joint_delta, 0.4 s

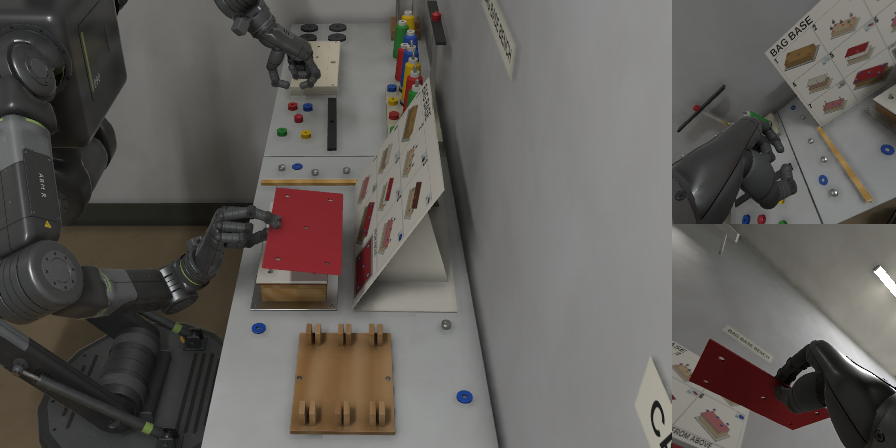R joints 28 57 -86 104 -102 -98 132, 403 -267 156, 99 0 11, -11 0 99, 0, tips 15 39 124, 23 51 125, 6 52 125, -10 43 56, -22 42 51. L joints 109 50 -111 133 55 -74 90, 409 159 194, 1 0 -100, -100 0 -1, 9, tips 18 -30 106, 18 -64 108, 7 -43 74, -10 -41 66, -21 -39 60. Torso joints 312. Base. Camera 553 -1246 862, -4 81 -58, 100 3 -2

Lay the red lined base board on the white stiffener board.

R463359481451441480399500t502516494i498491496m499492495r500500500l501500501 L499500499500499501500501i501500500m500500500r500500499l500500500 B500500500
